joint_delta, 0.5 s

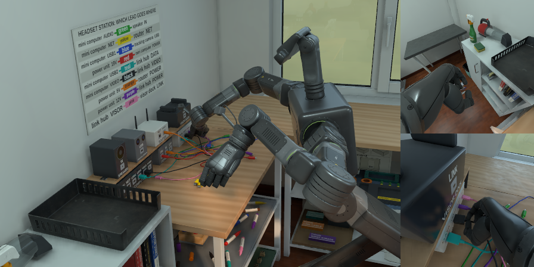R joints 102 65 -120 86 -131 81 -20, 521 -580 26, 43 -22 -87, -44 -90 0, 0, tips 15 41 105, 19 54 107, 6 45 63, -10 43 56, -22 42 51. L joints 138 81 -101 140 -108 100 -61, 398 335 269, 35 -22 -91, -53 -85 0, 7, tips 17 -31 107, 18 -62 108, 6 -43 74, -10 -40 66, -22 -39 60. Torso joints 190. Base. Camera 330 1513 907, 7 -92 -38, -100 -5 -6

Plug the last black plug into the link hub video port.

R497485504478505493492500t508526478i507474478m500500500r500500500l501500501 L499499499499499499500499t500500500i500500500m500500500r500500500l500500500 B500500500
